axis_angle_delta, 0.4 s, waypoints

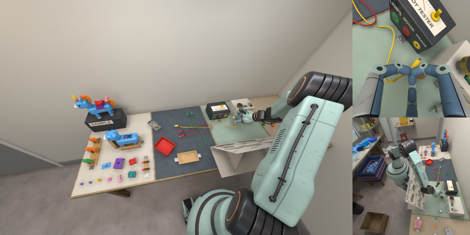R 486 -330 65, 56 26 -79, 41 -91 -1, 2, tips 0 -9 133, 6 4 129, -7 7 134. Base. Camera 44 196 748, 61 -11 -78, -18 -98 0

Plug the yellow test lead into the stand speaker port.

position: 0.0 -6.2 -1.6; rotation: 0.07 -0.28 -0.96 7.1; gripper: 0.0; thumb: 0.0 0.6 -0.4; index: -0.2 -0.1 -0.2; middle: 0.8 -0.8 -0.7
base: 0.0 0.0 0.0
